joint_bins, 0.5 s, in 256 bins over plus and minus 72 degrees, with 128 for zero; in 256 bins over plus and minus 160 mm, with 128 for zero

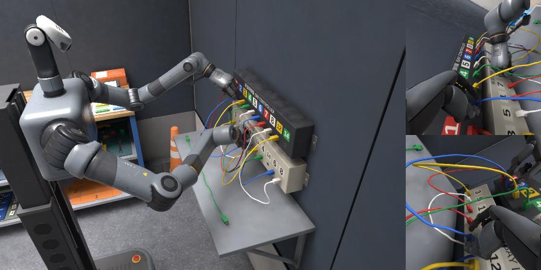R joints 51 32 -56 83 39 -31 -11, 722 15 123, 56 4 -83, 34 90 27, 14, tips 17 26 124, 25 68 125, 6 44 74, -13 41 66. L joints 42 34 -13 97 56 -67 -42, 717 166 282, 56 0 -83, -37 90 -25, 6, tips 13 -31 123, 25 -61 125, 6 -45 63, -14 -43 56. Torso joints 708. Base. Camera 277 -961 870, 21 81 -55, 96 -28 -4

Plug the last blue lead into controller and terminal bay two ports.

132 130 125 129 137 122 124 36 128 128 128 128 127 128 128 128 128 128 128 128 132 130 127 125 135 120 125 34 130 130 128 128 126 128 128 129 136 128 130 135 128 128 128 128
